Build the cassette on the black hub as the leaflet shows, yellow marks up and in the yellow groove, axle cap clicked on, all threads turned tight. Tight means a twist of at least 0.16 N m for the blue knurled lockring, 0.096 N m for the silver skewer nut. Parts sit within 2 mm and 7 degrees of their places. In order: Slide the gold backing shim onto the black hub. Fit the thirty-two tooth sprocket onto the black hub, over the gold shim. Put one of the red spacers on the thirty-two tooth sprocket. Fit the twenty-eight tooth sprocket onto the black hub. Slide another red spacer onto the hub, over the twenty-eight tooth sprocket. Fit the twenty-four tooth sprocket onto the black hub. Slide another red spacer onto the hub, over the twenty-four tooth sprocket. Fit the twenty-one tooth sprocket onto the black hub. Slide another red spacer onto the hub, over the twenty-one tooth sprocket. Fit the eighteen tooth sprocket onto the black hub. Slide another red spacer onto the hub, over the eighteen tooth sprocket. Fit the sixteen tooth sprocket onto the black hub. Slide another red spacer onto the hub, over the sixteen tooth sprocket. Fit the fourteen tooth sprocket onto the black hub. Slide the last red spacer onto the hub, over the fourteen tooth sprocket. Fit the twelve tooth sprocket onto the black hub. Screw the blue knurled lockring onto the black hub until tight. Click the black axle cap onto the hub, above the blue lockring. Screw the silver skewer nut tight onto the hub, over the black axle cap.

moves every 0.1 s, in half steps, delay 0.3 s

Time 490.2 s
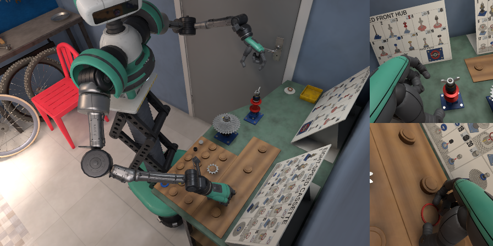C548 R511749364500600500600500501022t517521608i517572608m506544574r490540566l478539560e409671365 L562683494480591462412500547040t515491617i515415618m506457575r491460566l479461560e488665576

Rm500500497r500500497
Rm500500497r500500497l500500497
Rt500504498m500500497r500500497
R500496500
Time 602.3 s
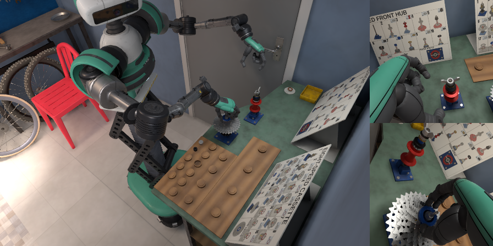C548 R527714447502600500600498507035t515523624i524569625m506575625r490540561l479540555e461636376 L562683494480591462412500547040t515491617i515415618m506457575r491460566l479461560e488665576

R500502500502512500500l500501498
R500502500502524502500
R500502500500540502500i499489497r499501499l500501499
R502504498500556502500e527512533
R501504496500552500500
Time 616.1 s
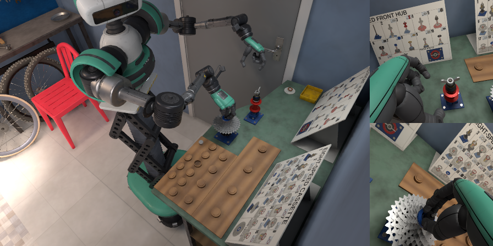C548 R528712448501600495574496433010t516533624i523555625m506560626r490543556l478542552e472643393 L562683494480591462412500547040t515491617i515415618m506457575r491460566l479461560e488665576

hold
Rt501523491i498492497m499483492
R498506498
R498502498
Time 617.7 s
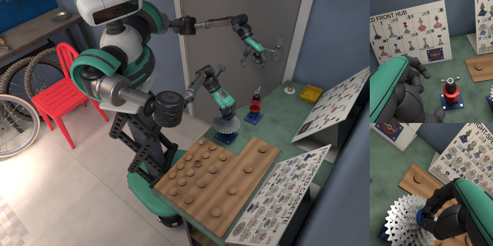C548 R528711448501600495574496433010t515533624i523555624m506560626r490543556l478542550e473642393 L562683494480591462412500547040t515491617i515415618m506457575r491460566l479461560e488665576

Rt499513496
R498500500i500497499
R498504500
R500508500
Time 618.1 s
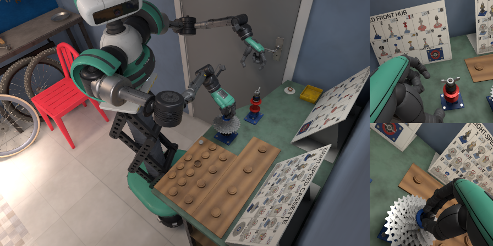C548 R528710448501600495574496433010t515533624i523555624m506560626r490543556l478542550e473641393 L562683494480591462412500547040t515491617i515415618m506457575r491460566l479461560e488665576

R500508500
R500508500
R498508500
R498508500
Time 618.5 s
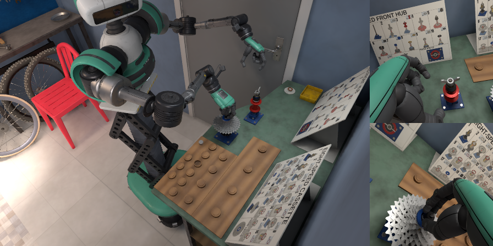C548 R528711448501600495574496433010t515532624i523555624m506560626r490543556l478542550e473642393 L562683494480591462412500547040t515491617i515415618m506457575r491460566l479461560e488665576

R498512500t500515495i499497499m499488494
R498514500t500518494i499496499m499486494
R498516500t501520493i499494498m499485493
Rt501521492
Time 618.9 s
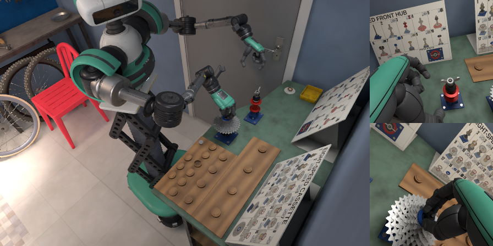C548 R528712448501600495574496433010t514533624i523555624m506560626r490543556l478542550e473642394 L562683494480591462412500547040t515491617i515415618m506457575r491460566l479461560e488665576

R498516498m500484492
hold
hold
R500512498
R500506500t501520493m499485493
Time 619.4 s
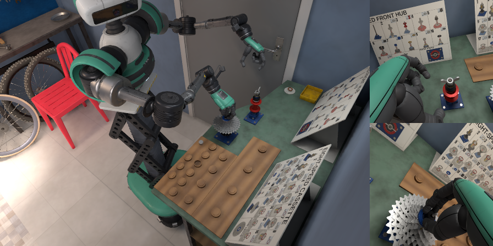C548 R528712448501600495574496433009t514534624i524554624m506561626r490543556l478542550e473643394 L562683494481591462412501547040t515491617i515415618m506457575r491460566l479461560e488665576

R500502500
R500500500
R498498500t502519493i498496498
R498496500
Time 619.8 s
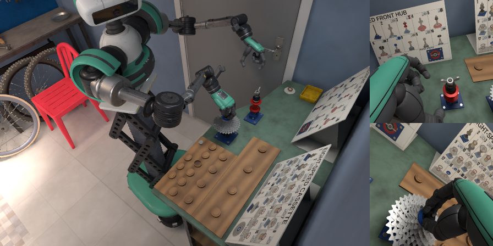C548 R528712448501600495574496433009t514533623i524554624m507561625r490543556l478542550e473643394 L562683494481591462412501547040t515491617i515415618m506457575r491460566l479461560e488665576

Rt502515495i499498499m498487494
R500498500t501512497i500499500m498487495
Rt501513496
Ri499498499
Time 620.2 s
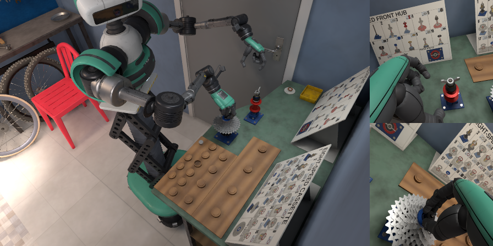C548 R528712448501600495574496433009t514533624i523554624m507561625r490543556l478542550e473642393 L562683494480591462412500547040t515491617i515415618m506457575r491460566l479461560e488665576

Rt500510497i499498499m500491496
Rt500503499i500499499m500497498
R500502500t500499500i501500500m500501500
Rt500499500i500501500m500501500
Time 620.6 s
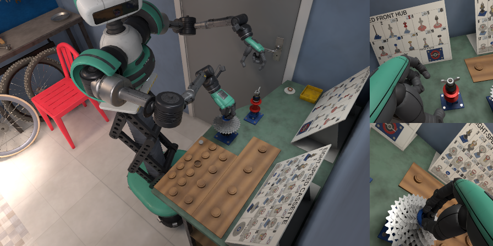C548 R528711448501600495574496433010t515533624i523555624m506560626r490543556l478542550e473642393 L562683494480591462412500547040t515491617i515415618m506457575r491460566l479461560e488665576

Rt500498500i500503500m500502500
Rt500498500i500503500m500502500
Rt500495500i500507501m500504500r500499501l500499501
Rt500497500i500507501r500498504l501497503
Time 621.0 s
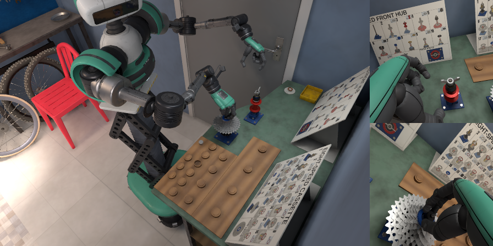C548 R528712448501600495574496433013t515531624i524556624m506562626r490543556l478542550e473643394 L562683494480591462412500547040t515491617i515415618m506457575r491460566l479461560e488665576

Rt500499500i500506501m500502499r500499503l500499504
Rr500499507l501499503
R498498500502500500500r500499505l501500505
R498498498506500501500i500501500r500499505
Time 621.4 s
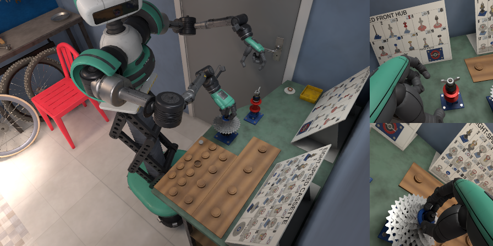C548 R528712448501600495574496433022t515527624i524562625m506566626r490542557l478540552e472643394 L562683494480591462412500547040t515491617i515415618m506457575r491460566l479461560e488665576

R499496496510500502500l500500504
R499492496r500500502
R496488497
R496486499
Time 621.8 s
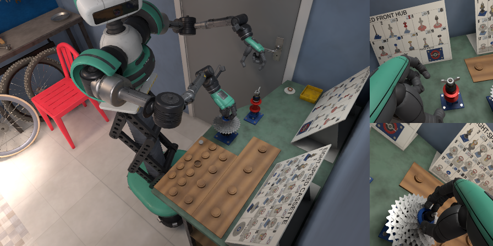C548 R528712448501600496574497433023t515528624i524565625m506566625r490540564l479539556e472643393 L562683494480591462412500547040t515491617i515415618m506457575r491460566l479461560e488665576

R498486500e500486498
R500490500
hold
hold
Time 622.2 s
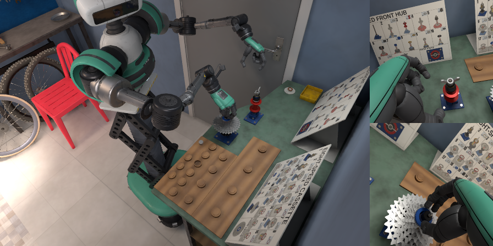C548 R527710447500600500574500433023t515528624i524566625m506566625r490540566l478539559e471642391 L562683494480591462412500547040t515491617i515415618m506457575r491460566l479461560e488665576

hold
Rt500502500i500497500m500498500
Rt500504500i500495500m500496500
Rm500496500
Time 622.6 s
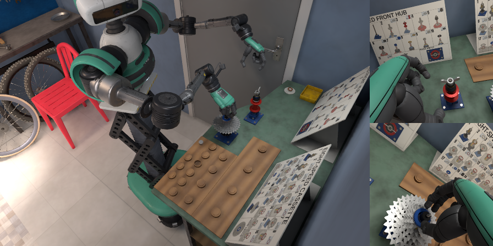C548 R527708447500600500574500433023t515528624i524566625m506566625r490540566l478539559e471640391 L562683494480591462412500547040t515491617i515415618m506457575r491460566l479461560e488665576

Rt500504500i500495500m500496500
Rt500503500i500495500m500496500
Rt500503500i500495500m500496500
Rt500503500i500495500m500496500
Rt500503500i500495500m500496500
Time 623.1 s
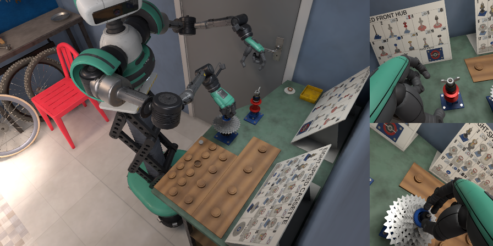C548 R527708447500600500574500433014t515532624i524560625m506562625r490540566l478539559e471640391 L562683494480591462412500547040t515491617i515415618m506457575r491460566l479461560e488665576

Rt500504500i500494500m500496500
Rt500504500i500496500m500495500
Rt500504500m500495500
Rt499504500
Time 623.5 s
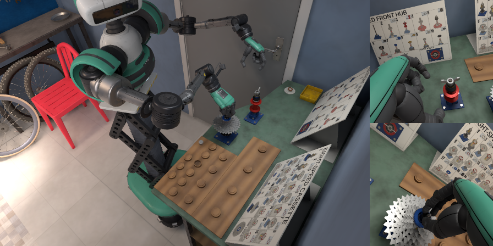C548 R527708447500600500574500433005t515536624i524554626m506557625r490540566l478539559e471640391 L562683494480591462412500547040t515491617i515415618m506457575r491460566l479461560e488665576

Rt499504500m501500500
Rt500505498i499496498m500498498
Rt501513495i498492497m499494497r500500497l501500498
Rt502518492i497490496m499491495
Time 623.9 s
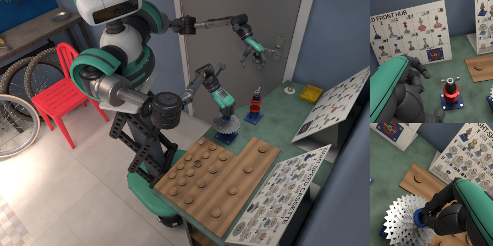C548 R527708447500600500574500433000t515539624i524551626m506552626r490540566l478539559e471640391 L562683494480591462412500547040t515491617i515415618m506457575r491460566l479461560e488665576

R500498500r500500497l501500497
Rt503522490i496489495m500493496r500500497
R502500498t504524488i496488494m499493496r500500497l500500498
R502504498t504526486i496486493m499492495r500500497l500500498
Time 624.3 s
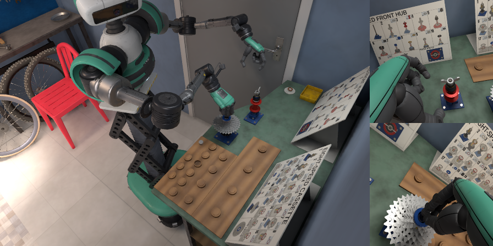C548 R527708448500600500574500433000t515542624i524548625m506548623r490540564l479539558e471641391 L562683494480591462412500547040t515491617i515415618m506457575r491460566l479461560e488665576

R503506496500500500500t505527485i497486493m499492495r500500497l500500498
R503506494m501493496l500501498
R503510494r500501497l500501498
R505514497t504527486l500501498
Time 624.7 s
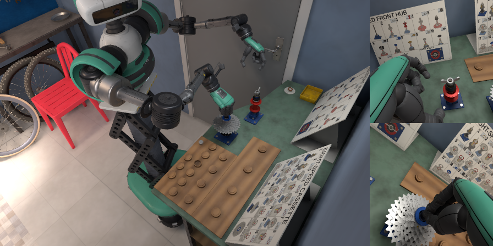C548 R527709448500600500574500433000t514544623i521547624m504545621r490540561l479539555e471641391 L562683494480591462412500547040t515491617i515415618m506457575r491460566l479461560e488665576

R505518497i495488494m500492496l500501498
R505520497r500501499
R505522497l500501499
R503524494t505528485i496488494r499501499
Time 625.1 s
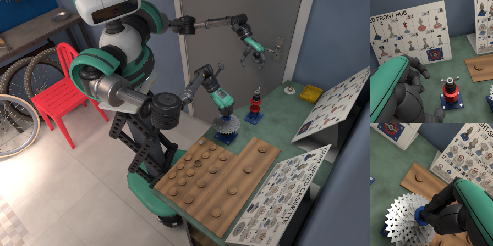C548 R526709448500600500574500433000t515544623i524545624m505545621r490541558l479541552e471641391 L562683494481591462412501547040t515491617i515415618m506457575r491460566l479461560e488665576

R503526494r499501499
Rt505525488i497490495m500494497r499502499
Rt504520491i497492496m501497498r500501500
Rt503514494i498495497m500499499r500500501l501499501
